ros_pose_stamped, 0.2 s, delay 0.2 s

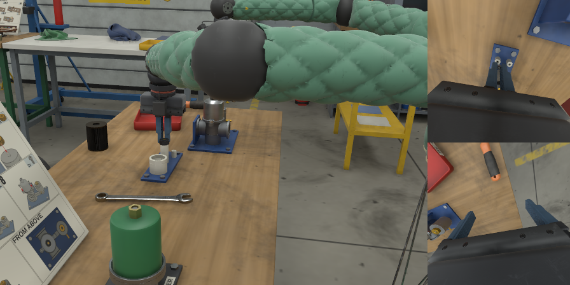R 822 -378 162, 0 0 -100, 0 -100 0, 110. L 836 108 60, 0 0 -100, -99 -14 0, 8. Camera 399 1098 467, 27 -89 -36, -95 -30 2
right_pose: {position: {x: 0.8217, y: -0.3785, z: 0.1616}, orientation: {x: 1.000, y: 0.000, z: -0.001, w: 0.000}}
right_gripper: {position: 0.1100}
left_pose: {position: {x: 0.8361, y: 0.1076, z: 0.0600}, orientation: {x: 0.755, y: -0.656, z: 0.002, w: 0.001}}
left_gripper: {position: 0.0079}

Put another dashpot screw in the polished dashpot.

right_pose: {position: {x: 0.8212, y: -0.3790, z: 0.1619}, orientation: {x: 1.000, y: 0.000, z: -0.001, w: 0.001}}
left_pose: {position: {x: 0.7885, y: 0.0566, z: 0.1210}, orientation: {x: 0.755, y: -0.656, z: 0.002, w: 0.001}}
left_gripper: {position: 0.0000}
